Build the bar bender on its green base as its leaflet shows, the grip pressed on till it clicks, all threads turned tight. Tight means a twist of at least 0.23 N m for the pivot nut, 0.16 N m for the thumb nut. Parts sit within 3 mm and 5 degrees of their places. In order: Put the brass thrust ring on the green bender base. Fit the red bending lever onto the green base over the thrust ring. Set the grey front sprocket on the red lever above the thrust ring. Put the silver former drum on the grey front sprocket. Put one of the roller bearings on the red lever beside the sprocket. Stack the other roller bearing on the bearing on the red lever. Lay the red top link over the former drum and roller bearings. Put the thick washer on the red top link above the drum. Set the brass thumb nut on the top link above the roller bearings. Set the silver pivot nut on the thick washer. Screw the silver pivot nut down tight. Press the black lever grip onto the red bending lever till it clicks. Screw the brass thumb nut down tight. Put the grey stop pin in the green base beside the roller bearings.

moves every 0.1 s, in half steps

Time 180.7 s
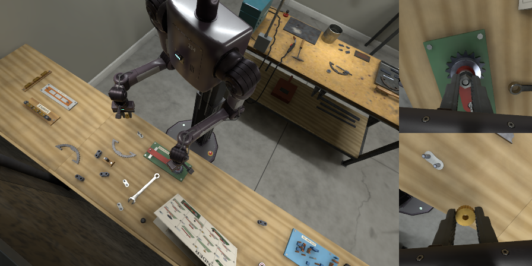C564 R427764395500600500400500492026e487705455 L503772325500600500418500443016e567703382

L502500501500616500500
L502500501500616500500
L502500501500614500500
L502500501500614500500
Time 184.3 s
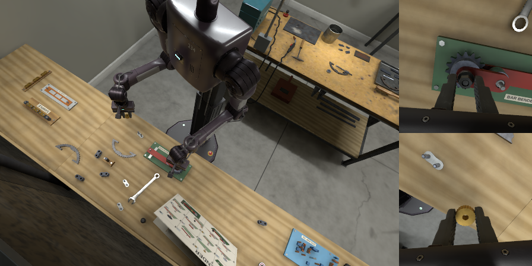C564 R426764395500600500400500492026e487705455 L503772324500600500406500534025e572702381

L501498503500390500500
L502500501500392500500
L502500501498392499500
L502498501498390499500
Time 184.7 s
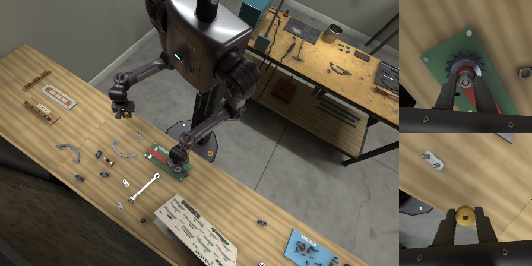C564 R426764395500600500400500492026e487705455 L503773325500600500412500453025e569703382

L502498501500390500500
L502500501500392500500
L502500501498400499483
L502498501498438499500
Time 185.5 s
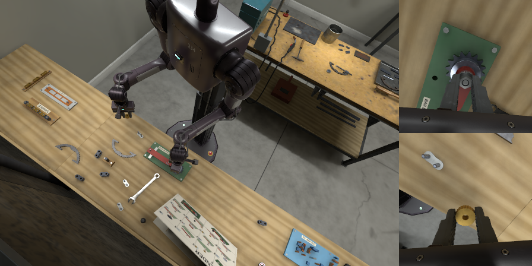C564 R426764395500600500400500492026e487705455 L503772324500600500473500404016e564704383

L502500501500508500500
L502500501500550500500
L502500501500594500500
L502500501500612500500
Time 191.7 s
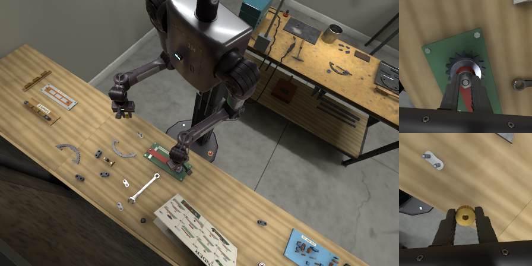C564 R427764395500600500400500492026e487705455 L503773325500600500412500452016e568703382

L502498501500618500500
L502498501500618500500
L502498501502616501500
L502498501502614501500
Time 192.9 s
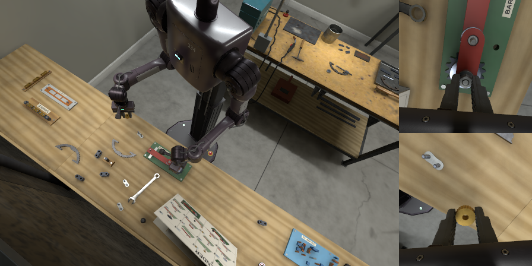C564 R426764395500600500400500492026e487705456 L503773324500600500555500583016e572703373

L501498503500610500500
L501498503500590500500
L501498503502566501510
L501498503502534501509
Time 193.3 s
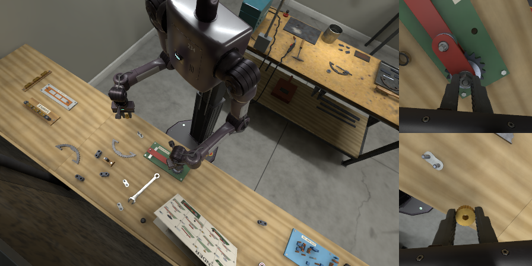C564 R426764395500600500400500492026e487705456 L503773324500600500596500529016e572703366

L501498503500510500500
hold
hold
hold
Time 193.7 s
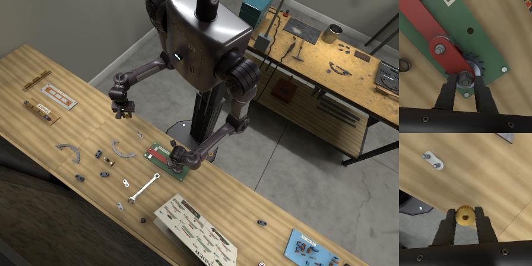C564 R427764395500600500400500492026e487705456 L503773325500600500597500525025e572703365

hold
hold
L502500501500454500500
L502500501500408500500
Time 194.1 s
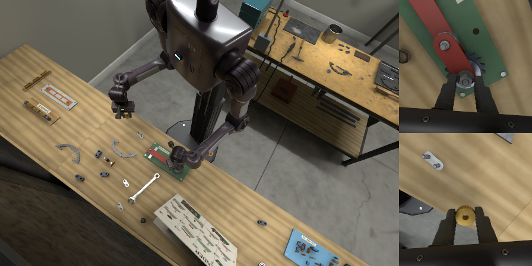C564 R426764395500600500400500492026e487705456 L503773324500600501588499547025e572703367

L501498503500390500500
L501498503498390499500
L501498503498392499500
L502500501498390499500
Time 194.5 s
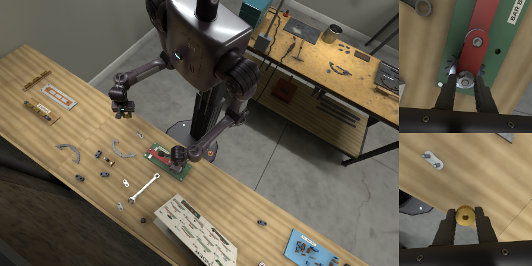C564 R426764395500600500400500492026e487705456 L503773325500600501524499597025e572703375

L500500500498390499500
L502498501500392500500
L501498503500392500500
L501498503498390499500
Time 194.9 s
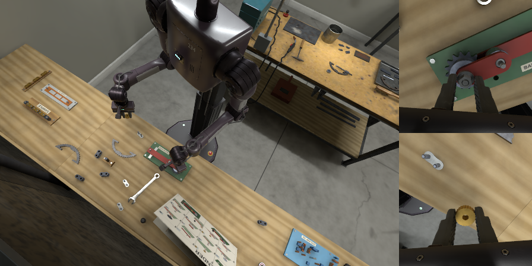C564 R426764395500600500400500492026e487705456 L503773325500600501444499583025e572702380

L502498501498390499500
L503500499498390499500
L502500501498392499500
L500498500500392500500
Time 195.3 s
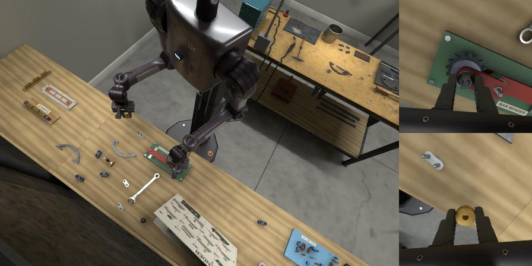C564 R426764395500600500400500492026e487705456 L503773325501600500401500514025e571702381

L500498500500392500500
L502500501498390499500
L502500501498390499500
L502498501500392500500
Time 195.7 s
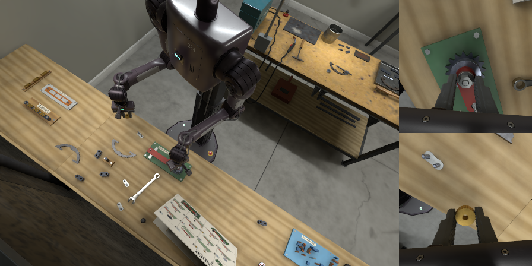C564 R426764395500600500400500492026e487705456 L503773324500600501424500435025e568703382

L502498501500390500500
L502500501498398499483
L501500503498438499500
L502498501500480500500
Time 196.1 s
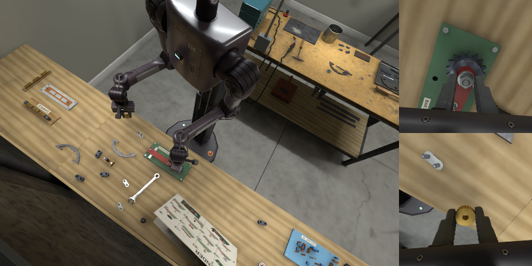C564 R426764395500600500400500492026e487705456 L503773325500600500473500404025e563703384

L502498501500498500500
hold
hold
L502500501500508500500
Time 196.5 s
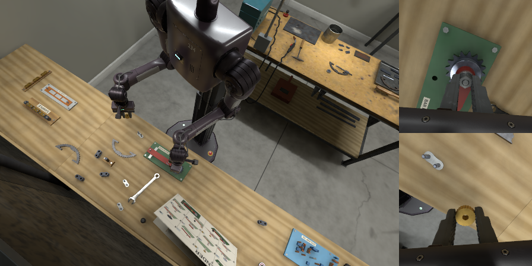C564 R426764395500600500400500492026e487705456 L503773324500600500472500404016e562703383

L502500501500550500500
L502500501500594500500
L502500501500612500500
L502500501500614500500
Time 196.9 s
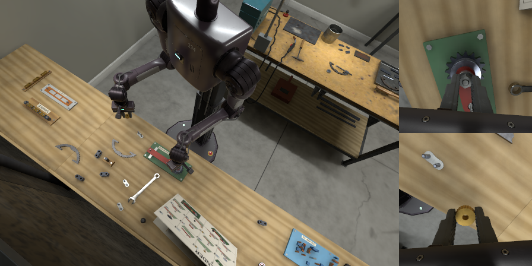C564 R426764395500600500400500492026e487705456 L503773325500600500418500443016e567703383

L502500501500616500500
L502500501500616500500
L502500501500616500500
L502500501500614500500
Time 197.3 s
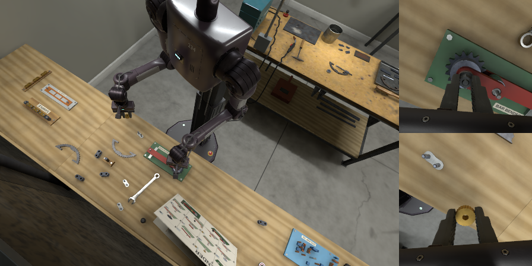C564 R426764395500600500400500492026e487705456 L503773325500600500404500528016e571702382

L502500501502614501500
L502500501502616501500
L502500501500616500500
L502500501500616500500
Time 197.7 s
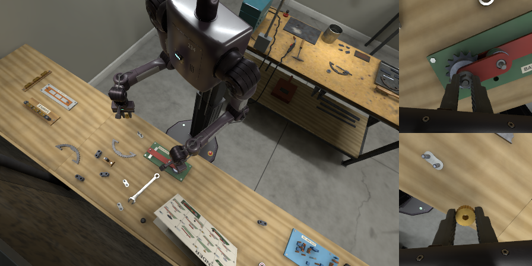C564 R426764395500600500400500492026e487705456 L503773325500600500461500592016e572702380

L502500501500614500500
L502500501500614500500
L502500501502614501500
L501500503502616501500
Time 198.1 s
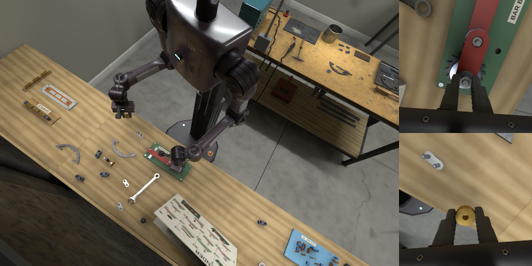C564 R426764395500600500400500492026e487705456 L503773324500600500545500589016e572703375

L501500503500616500500
L501500503500612500500
L501500503500590500500
L501500503500566500500
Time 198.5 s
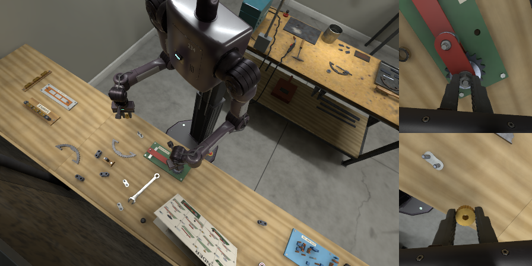C564 R426764395500600500400500492026e487705456 L503773324500600500593500536016e572703368

L501500503500538500500
hold
L502500501500508500500
hold
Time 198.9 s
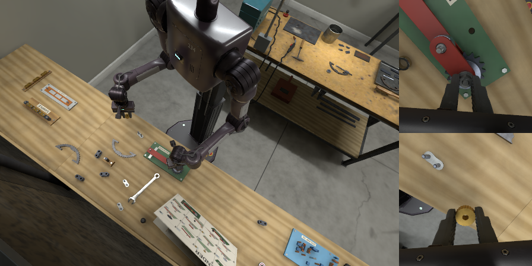C564 R426764395500600500400500492026e487705456 L503773324500600500596500527016e572703366

L502500501500506500510
hold
hold
hold
hold
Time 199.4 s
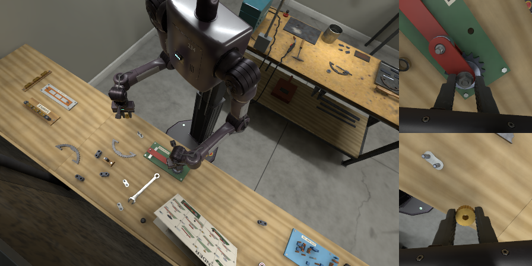C564 R426764395500600500400500492026e487705456 L503773325500600500597499525026e572703366

hold
hold
hold
L496466500499490502500
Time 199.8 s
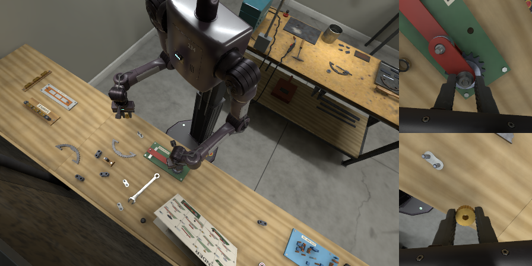C564 R426764395500600500400500492026e487705456 L503773324500600500597500525026e572703365

L494440499498476504505
L489452499499452502500
L486478498500432500509
L483494494500424500500
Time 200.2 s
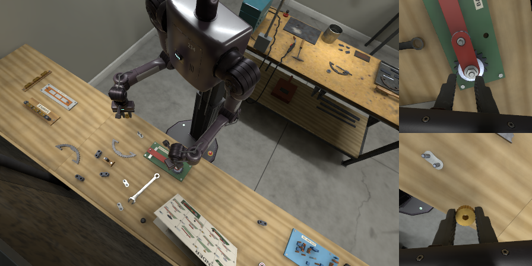C564 R426764396500600500400500492026e487705456 L500764324499600499579501561030e563704377

L484502492500422500512
L484508492500422500500
L483510494500422500504
L483510494500424500500
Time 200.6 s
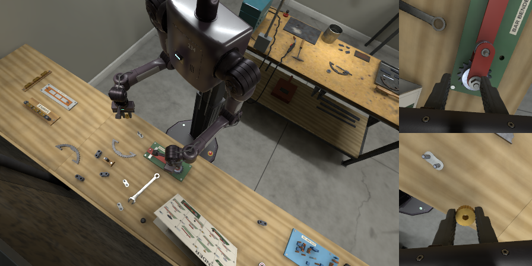C564 R426764395500600500400500492026e487705456 L496766322500600499531501595042e564704375

L484510497500430500500
L490506497500456500500
hold
hold
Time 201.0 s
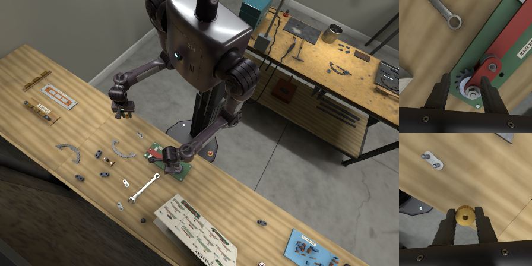C564 R426764395500600500400500492026e487705456 L494767321500600500504500600042e564705374

hold
B503499502
B510495509
B521489518
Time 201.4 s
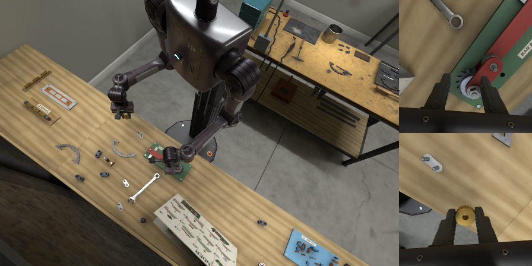C564 R425764393499600500400499490026e485705455 L494767320499600499503501600042e563705373

B532483528
B542479535
B548477539
B550475542
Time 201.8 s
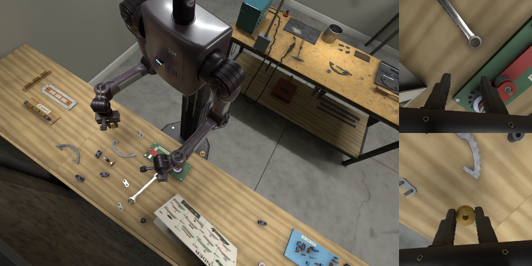C564 R407765375500600500402500479026e463705444 L483767310500600499492501600042e549705371

B550476542
B547477540
B542480536
B534483530
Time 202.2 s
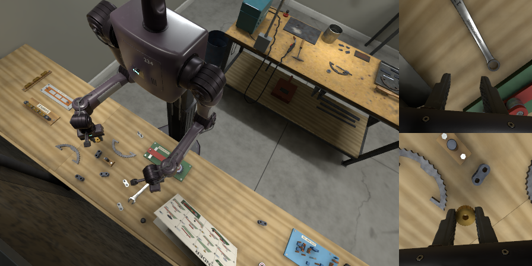C564 R392765354500600500405500468026e439705429 L476767298500600500480500598042e533704367

B524488521
B513493512
hold
hold
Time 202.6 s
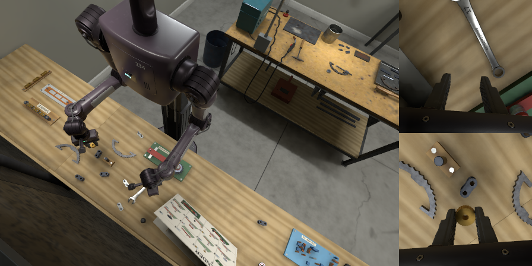C564 R389765349500600500406500465026e431705424 L474767296500600500477500597042e528704366

hold
hold
hold
hold
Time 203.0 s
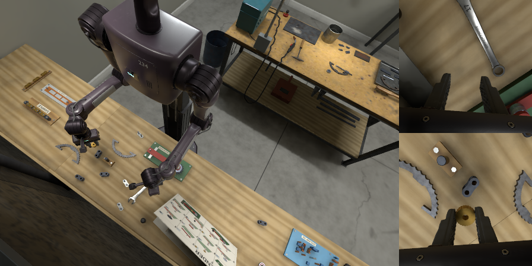C564 R389764349500600500406500465026e431705423 L475767295500600499477500597042e528705365

hold
hold
hold
hold
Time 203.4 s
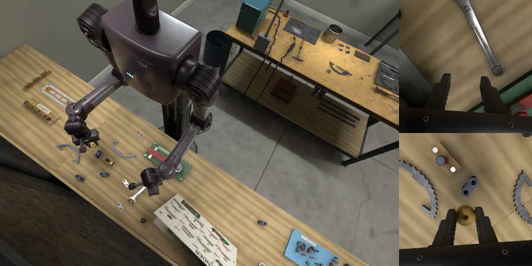C564 R389764349500600500406500465026e431705423 L475767296500600499477501597042e528704366

L487500481500468500500
L475500459500436500500
L470498452500424500500
L470498452500422500500
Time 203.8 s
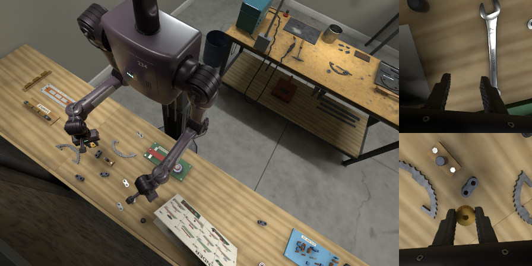C564 R389765348500600500406500465026e431705423 L469767287500600500436500577042e524705360

L470498452499422502500
L472498453499422502500
L473496454500422500500
L472496453500422500500
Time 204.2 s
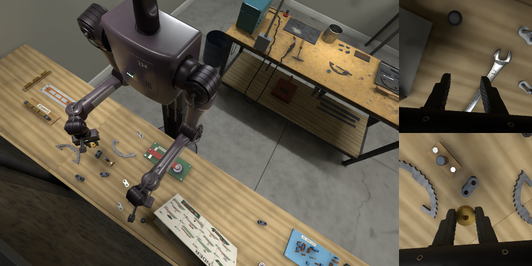C564 R389764349500600500406500465026e431705423 L463767276500600500404500528042e516705351

L473498454500422500500
L478498454498422499500
L481496456498424499500
L488494456499422502500
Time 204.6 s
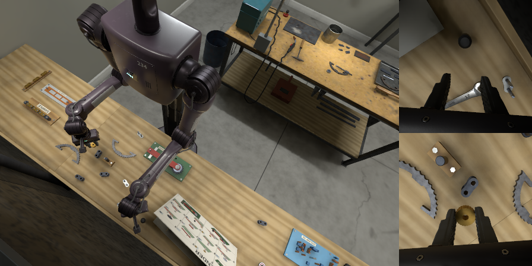C564 R389764349500600500406500465026e431705423 L458767266500600500405500469042e509703342

L498492459499422502500
L508494464500424500500
L524512469498428499500
L534532474498436499500
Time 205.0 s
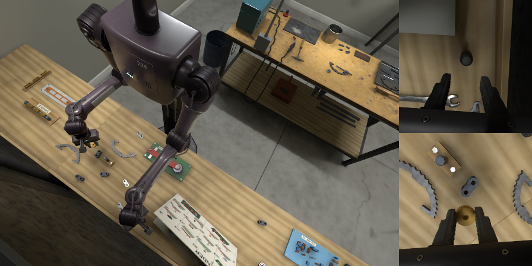C564 R389764349500600500406500465026e431705423 L461769258500600500437500422042e503700336

L527546486500460500500
L509548495500486500500
L501530503
L501508503
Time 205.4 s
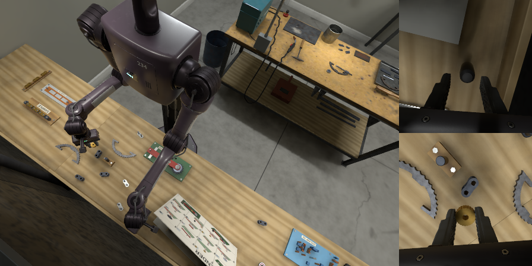C564 R389764349500600500406500465026e431705423 L463777256500600500447500415042e500699334

hold
hold
L498522499
L496546498
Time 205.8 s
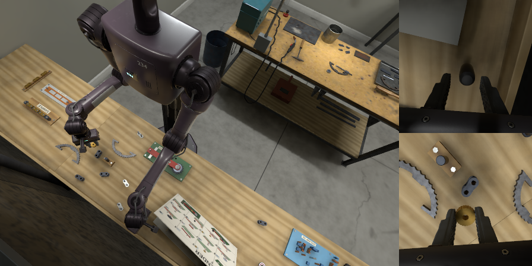C564 R389764349500600500406500465026e431705423 L462781256500600500447500415042e499698334

L497550501499500502500
L497540501499498502473
L501522503
hold
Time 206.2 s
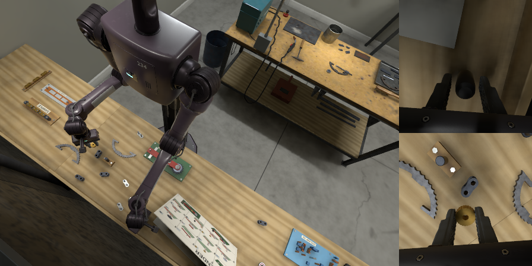C564 R389764349500600500406500465026e431705423 L462788256500600500448500415032e497696331

hold
hold
hold
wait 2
R518498531497482501500 L502458501498502499500
